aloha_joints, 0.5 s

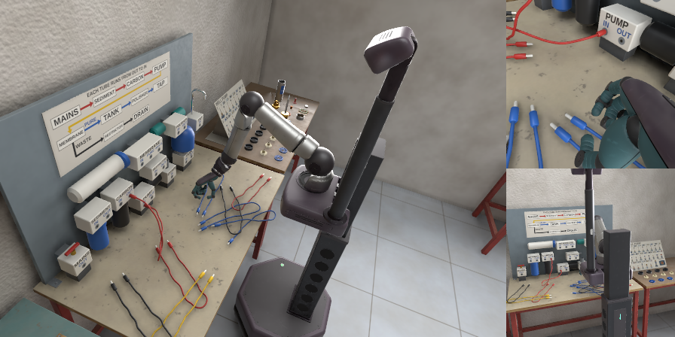R joints 7 68 -7 96 -86 -50 67, 516 63 58, -24 44 -87, 88 48 -1, 16, tips 17 25 106, 17 68 108, 6 44 74, -10 41 66, -21 39 60. Torso joints 778. Base. Camera 40 1081 1161, 20 -76 -62, -92 -36 14
[0.118, 1.183, -0.128, 1.682, -1.504, -0.866, 1.166, 0.16, 0.017, 0.025, 0.106, 0.017, 0.068, 0.108, 0.006, 0.044, 0.074, -0.010, 0.041, 0.066, -0.021, 0.039, 0.060, 0.778, 0.000, 0.000, 0.000]

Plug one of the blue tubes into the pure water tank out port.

[0.121, 1.207, -0.125, 1.666, -1.498, -0.866, 1.152, 0.16, 0.017, 0.026, 0.107, 0.017, 0.068, 0.107, 0.006, 0.044, 0.074, -0.010, 0.041, 0.066, -0.021, 0.040, 0.060, 0.778, 0.000, 0.000, 0.000]
